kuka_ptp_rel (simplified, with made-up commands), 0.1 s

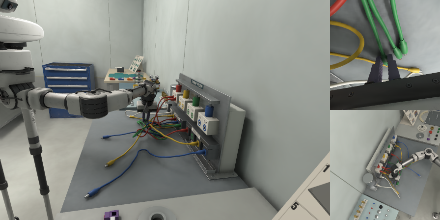R joints 14 91 -88 89 103 -76 -39, 699 352 823, -13 31 -94, -93 -37 0, 13. Torso joints 538. Base. Camera 926 -680 1240, -10 94 -32, 99 13 5

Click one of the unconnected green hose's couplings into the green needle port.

PTP_REL {A1 0.43, A2 0.57, A3 0.85, A4 0.27, A5 0.43, A6 -0.72, A7 0.57}
GRIP(0.0)
